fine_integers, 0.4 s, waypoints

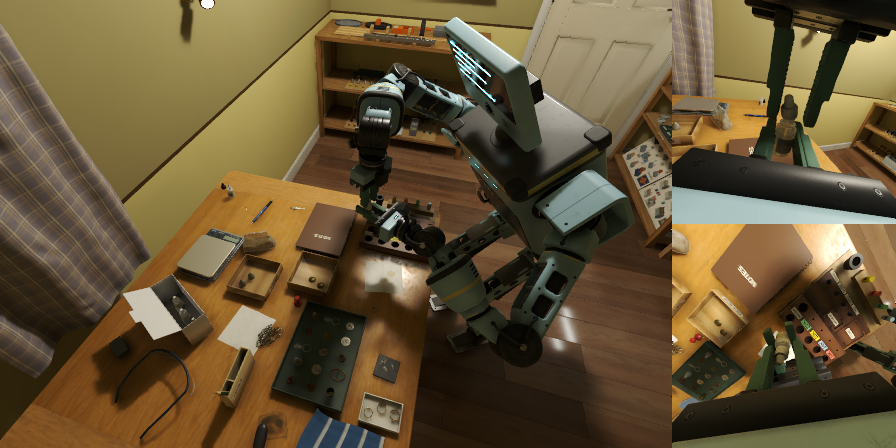R 547 14 212, 0 0 -100, -86 -51 0, 27. L 557 2 176, 59 -81 -1, -81 -59 -2, 22. Base. Camera 806 665 843, -17 -67 -72, -97 25 0
54693,1353,21150,-27303,15518,-45,2653,55708,247,17609,16602,-8708,16626,2195,0,0,0

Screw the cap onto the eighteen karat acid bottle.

54695,1354,21150,-31402,1360,-21,2653,55706,265,17615,16608,-8710,16625,1228,-16,-10,3
